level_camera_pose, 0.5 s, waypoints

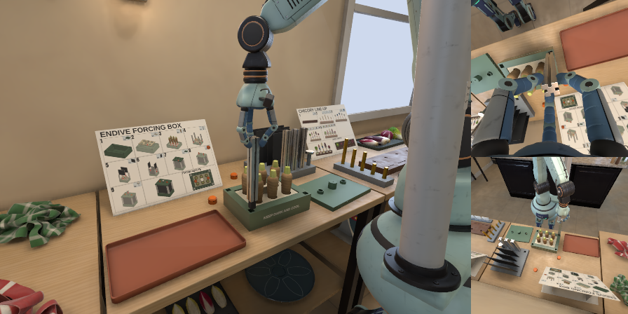R 50 168 596, 1 100 0, -96 1 27, 23, tips 0 -20 146, 17 10 146, -16 9 146. Base. Camera 449, 0 34 94, 100 0 0
R512542399501600500404501527023t500500500i500500500m500500500 B500500500

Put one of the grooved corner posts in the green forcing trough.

R512543399501600500403501525009t500516493i483485489m516491491
